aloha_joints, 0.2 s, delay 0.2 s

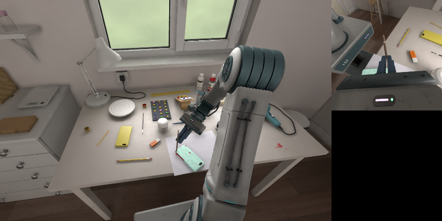R joints 29 29 9 116 28 79 26, 393 -8 866, -37 69 -62, 88 47 0, 5. Torso joints 403. Base. Head -11 42. Camera 6 134 1421, 72 -14 -67, -20 -98 0
[0.501, 0.501, 0.158, 2.032, 0.494, 1.372, 0.447, 0.05, 0.403, 0.000, 0.000, 0.000, -0.197, 0.740]

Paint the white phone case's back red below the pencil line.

[0.524, 0.509, 0.140, 2.024, 0.521, 1.362, 0.455, 0.00, 0.403, 0.000, 0.000, 0.000, -0.197, 0.740]
